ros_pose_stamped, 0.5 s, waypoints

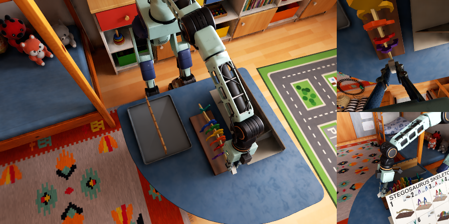R 790 20 111, 26 0 -97, -1 100 0, 17. Base. Camera 824 -275 949, -38 15 -91, 35 94 0
pose: {position: {x: 0.7899, y: 0.0204, z: 0.1108}, orientation: {x: -0.003, y: 0.992, z: -0.001, w: 0.129}}
gripper: {position: 0.0172}
base: {forward: 0.0000, left: 0.0000, turn_left: 0.000}

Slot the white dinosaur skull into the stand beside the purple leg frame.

pose: {position: {x: 0.7897, y: 0.0205, z: 0.1030}, orientation: {x: -0.003, y: 0.991, z: 0.001, w: 0.135}}
gripper: {position: 0.0004}
